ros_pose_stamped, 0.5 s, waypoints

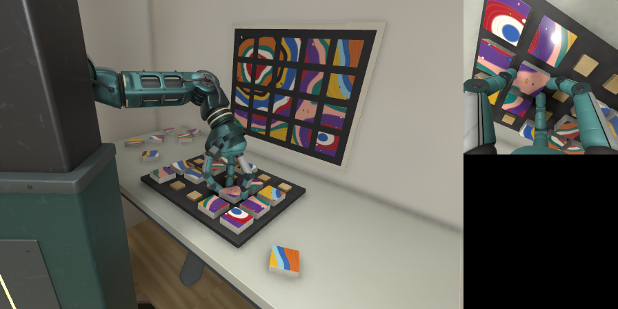R 115 -295 875, -8 -7 -99, 71 69 -10, 44, tips 0 -53 152, 16 10 151, -17 10 152. Base. Camera -405 -261 1194, 91 -7 -41, -5 -100 6
pose: {position: {x: 0.1146, y: -0.2948, z: 0.8746}, orientation: {x: -0.388, y: -0.920, z: 0.047, w: 0.021}}
gripper: {position: 0.0439}
thumb: {thumb_x: 0.0000, thumb_y: -0.0525, thumb_z: 0.1523}
index: {index_x: 0.0165, index_y: 0.0095, index_z: 0.1510}
middle: {middle_x: -0.0166, middle_y: 0.0096, middle_z: 0.1517}
base: {forward: 0.0000, left: 0.0000, turn_left: 0.000}

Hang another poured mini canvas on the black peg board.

pose: {position: {x: 0.1142, y: -0.2951, z: 0.8748}, orientation: {x: -0.388, y: -0.920, z: 0.047, w: 0.021}}
gripper: {position: 0.0658}
thumb: {thumb_x: 0.0000, thumb_y: -0.0615, thumb_z: 0.1514}
index: {index_x: 0.0264, index_y: 0.0148, index_z: 0.1505}
middle: {middle_x: -0.0265, middle_y: 0.0153, middle_z: 0.1512}
